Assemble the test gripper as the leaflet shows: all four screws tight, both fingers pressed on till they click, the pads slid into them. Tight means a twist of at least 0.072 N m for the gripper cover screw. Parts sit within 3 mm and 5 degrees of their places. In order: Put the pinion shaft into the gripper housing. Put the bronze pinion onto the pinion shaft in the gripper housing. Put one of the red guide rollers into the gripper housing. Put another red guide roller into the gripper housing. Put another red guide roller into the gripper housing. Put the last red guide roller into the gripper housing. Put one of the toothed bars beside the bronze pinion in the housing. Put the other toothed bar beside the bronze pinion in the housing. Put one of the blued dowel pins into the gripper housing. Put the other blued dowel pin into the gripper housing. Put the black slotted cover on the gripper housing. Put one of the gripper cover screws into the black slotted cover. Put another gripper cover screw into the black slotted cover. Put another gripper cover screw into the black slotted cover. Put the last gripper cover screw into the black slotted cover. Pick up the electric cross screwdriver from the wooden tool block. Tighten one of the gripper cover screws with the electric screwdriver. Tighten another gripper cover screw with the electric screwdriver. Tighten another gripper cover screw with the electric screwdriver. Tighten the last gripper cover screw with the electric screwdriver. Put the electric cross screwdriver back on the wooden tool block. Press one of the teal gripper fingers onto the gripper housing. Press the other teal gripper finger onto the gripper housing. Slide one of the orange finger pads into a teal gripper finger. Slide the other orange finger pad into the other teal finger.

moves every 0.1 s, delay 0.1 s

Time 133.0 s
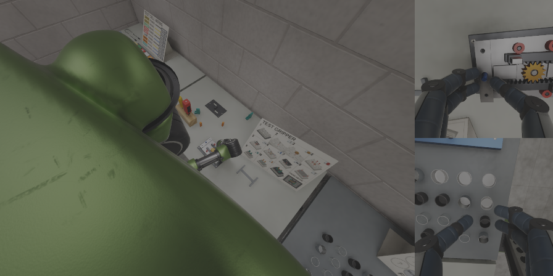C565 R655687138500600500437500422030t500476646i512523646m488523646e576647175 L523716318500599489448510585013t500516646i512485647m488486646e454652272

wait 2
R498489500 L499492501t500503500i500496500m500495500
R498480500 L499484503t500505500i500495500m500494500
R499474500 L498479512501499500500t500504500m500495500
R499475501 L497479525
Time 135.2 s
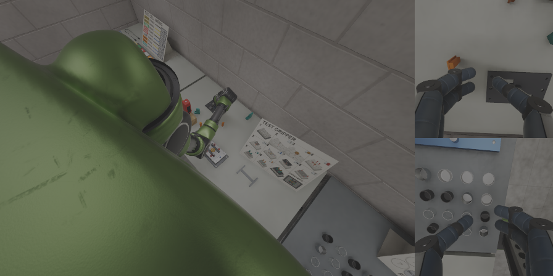C565 R655677138500600500437500422030t500476646i512523646m488523646e578646173 L520707399500600499437501578023t500520646i512480647m488480646e489649310

hold
hold
hold
hold
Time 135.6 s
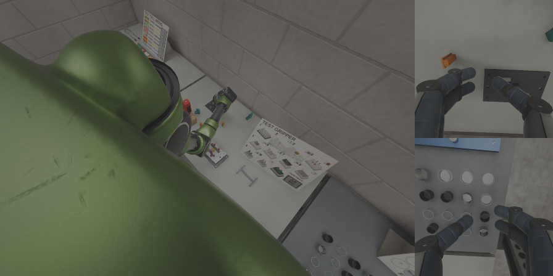C565 R655677138500600500437500422030t500476646i512523646m488523646e578646174 L520707400500600500437500578023t500520646i512480647m488480646e489648310

hold
R499501500 L499502500
R498508500e500509500 L499509499e500509500
R498517500e500518500 L498517499e500518500
R498524500e500525500 L498524499e500525500
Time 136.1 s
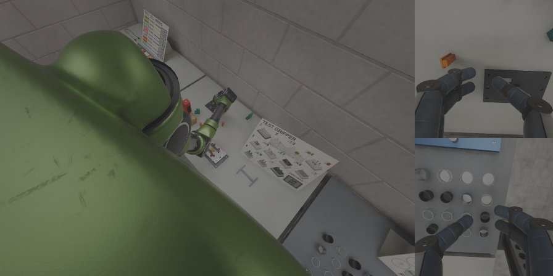C565 R655678138500600500437500422030t500476646i512523646m488523646e578645174 L520708400500600500437500578023t500520646i512480647m488480646e489648310

R499523500e500526500 L499524500e500525501
R499519500e500522500 L499520500e501521501
Re500513500 L499511500e501513501
R499503499
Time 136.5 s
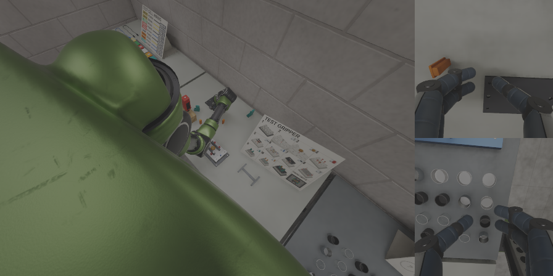C565 R655677138500600500437500422030t500476646i512523646m488523646e577646174 L520707399500600500437500578023t500520646i512480647m488480646e489649310

hold
hold
hold
hold
L499494507
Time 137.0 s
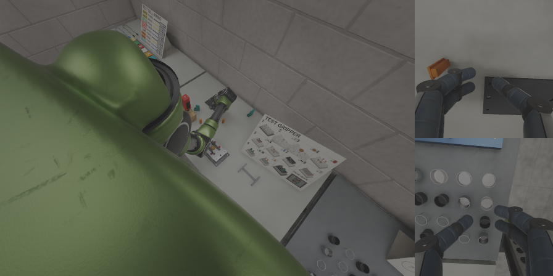C565 R655677138500600500437500422030t500476646i512523646m488523646e578646174 L520707399500600500437500578023t500520646i512480647m488480646e489649310

L499488516
L498489532500499500500
L497496546500498500500
L496505555500497500500
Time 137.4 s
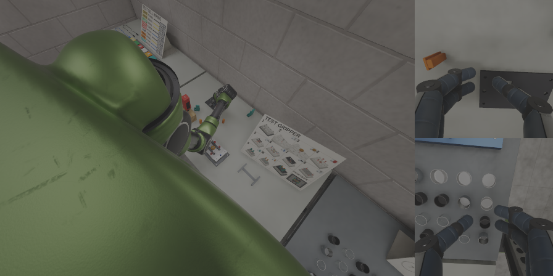C565 R655677138500600500437500422030t500476646i512523646m488523646e578646174 L520704407500600500436500577023t500520646i512480647m488480646e492645319

L497511556500497500500
L497517544
L498518529
L498514513
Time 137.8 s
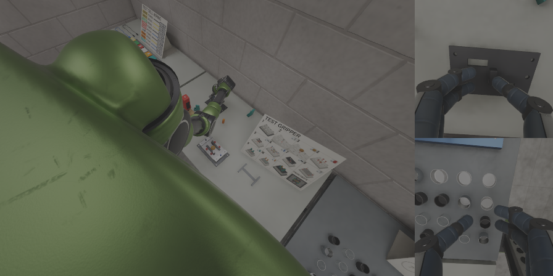C565 R655677137500600500437500422030t500476646i512523646m488523646e578646173 L519708423500600499434501575023t500520646i512480647m488480646e496635333

hold
hold
hold
hold
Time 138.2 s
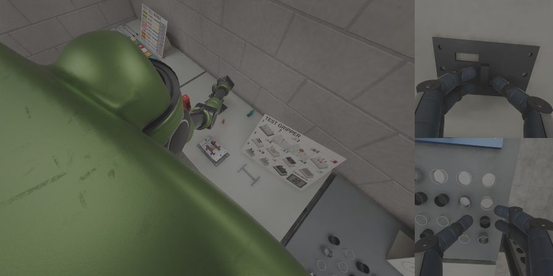C565 R655677137500600500437500422030t500476646i512523646m488523646e578646173 L519712427500600500434500575023t500520646i512480647m488480646e497632337

L499500500
hold
L498502500500499500500
L497506499
L497511499
